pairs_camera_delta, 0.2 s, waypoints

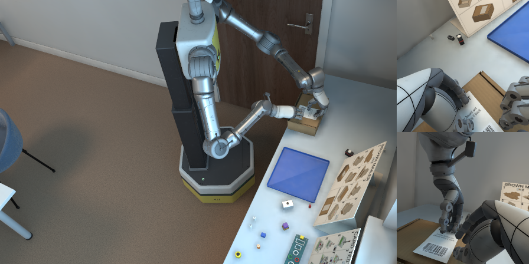R 536 -101 2112, 65 17 74, 74 6 -67, 14, tips 16 35 134, 25 65 136, 7 66 136, -11 67 131. L 624 -112 2124, -23 47 85, -77 -62 14, 30, tips 15 -28 134, 25 -74 135, 7 -75 136, -12 -74 131. Base. Camera 2587, -15 -59 -79

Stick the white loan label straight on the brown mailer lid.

R: position x=-1 y=+22 z=-15 rotation rx=+5.8 ry=-0.8 rz=-4.9 thumb thumb_x=+1 thumb_y=+0 thumb_z=+0 index index_x=+0 index_y=+1 index_z=+0 ring ring_x=+0 ring_y=+0 ring_z=+0 | L: position x=+0 y=+1 z=+2 rotation rx=+0.0 ry=-0.2 rz=+0.1 grip=+1 thumb thumb_x=+0 thumb_y=+0 thumb_z=+0 index index_x=+0 index_y=+0 index_z=+0 middle middle_x=+0 middle_y=-2 middle_z=+1 ring ring_x=+0 ring_y=+0 ring_z=+0 | base forward=+0 left=+0 turn_left=+0.0
